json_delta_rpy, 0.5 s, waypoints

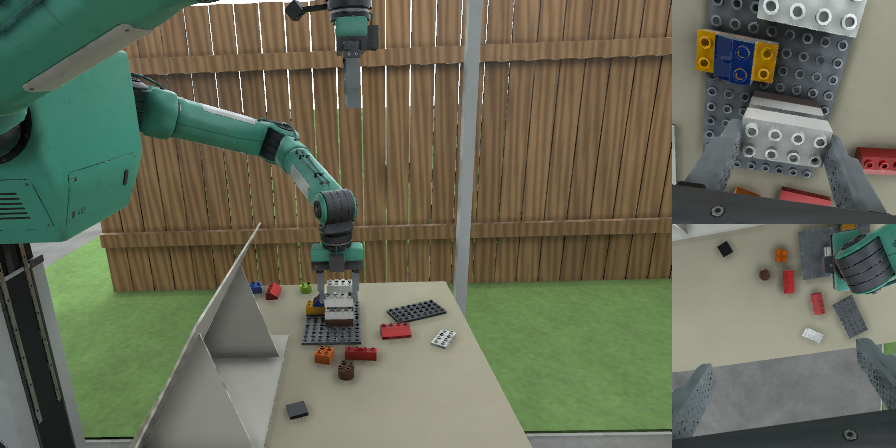R 579 7 504, 0 0 -100, 0 100 0, 110. L 544 141 75, 0 0 -100, 100 -3 0, 63. Base. Camera 549 -773 521, -1 96 -29, 100 -1 -4

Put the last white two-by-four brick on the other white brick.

{"right": {"position": {"x": 0.3, "y": 0.4, "z": -0.2}}, "left": {"position": {"x": -0.1, "y": -1.2, "z": -7.6}, "rotation": {"roll": 0.0, "pitch": 0.0, "yaw": -0.1}, "grip": 0.48}}
